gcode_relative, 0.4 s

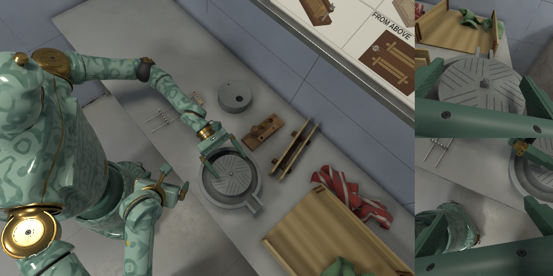R 404 -134 243, 21 50 -84, 92 -40 0, 110. L 614 -92 168, 47 -83 -30, -87 -50 -1, 110. Base. Camera 483 -325 982, 8 39 -92, 99 -16 2

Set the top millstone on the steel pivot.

T1 G91 G1 X32.2 Y23.6 Z-12.0
T2 G91 G1 X5.8 Y86.4 Z-5.8 A12.4 B5.2 C-5.6 S109.8
